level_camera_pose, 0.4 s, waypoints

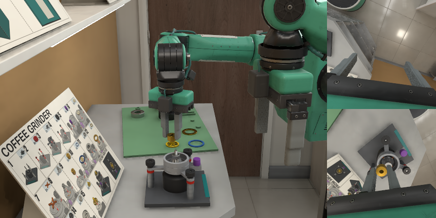R 12 413 951, 0 100 0, 89 0 -45, 25. L 171 257 555, 0 100 0, 13 0 -99, 110. Camera 1457, -1 34 94, 100 3 0
R503603488500600500589500455025 L543564389500600500513500401110

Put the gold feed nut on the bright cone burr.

R505605483500600500594500466018 L543564389500600500514500401110
